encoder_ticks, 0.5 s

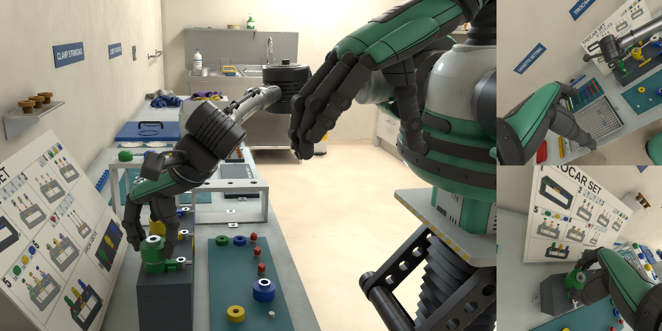R joints 88 -5 -91 63 50 -96 103, 554 77 158, 1 1 -100, 80 -59 1, 37, tips 14 20 124, 23 71 125, 6 71 125, -10 41 58, -21 40 53. L joints 90 90 -45 138 95 -95 48, 324 276 378, 0 0 -100, -100 0 0, 96, tips 15 12 123, 21 -106 124, 4 -106 125, -13 -107 122, -28 -104 102. Torso joints 343. Base. Camera 476 653 483, -11 -94 -32, -99 11 2
3053,1994,1015,2767,2622,950,3222,37,14,20,124,23,71,125,6,71,125,-10,41,58,-21,40,53,3073,3069,1541,3613,3125,972,2594,96,15,12,123,21,-106,124,4,-106,125,-13,-107,122,-28,-104,102,343,0,0,2048

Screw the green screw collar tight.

3042,1899,1034,2611,2624,873,3312,21,17,30,123,23,67,124,6,66,124,-10,43,57,-22,41,52,3073,3071,1541,3613,3126,975,2592,96,15,12,123,21,-106,124,4,-106,125,-13,-107,122,-28,-104,102,343,0,0,2048
